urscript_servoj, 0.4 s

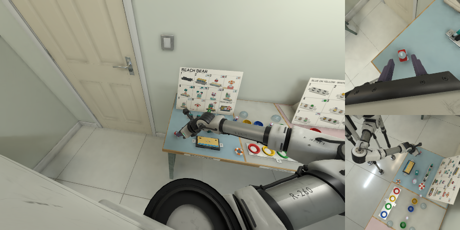R joints 63 106 -109 133 -90 32 0, 630 105 865, 20 51 -84, 92 -39 -1, 46. Torso joints 632. Base. Head 19 47. Camera 246 26 1424, 65 22 -73, 32 -95 0
servoj([1.1062, 1.8510, -1.8976, 2.3280, -1.5707, 0.5650, 0.0008])
rq_move(147)
set_torso([0.632])
set_base([0.000, 0.000, 0.0000])
set_head([0.3295, 0.8189])

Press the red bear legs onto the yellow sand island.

servoj([1.0409, 1.8156, -1.9427, 2.2938, -1.6455, 0.5533, 0.0501])
rq_move(163)
set_base([0.000, 0.000, -0.0001])
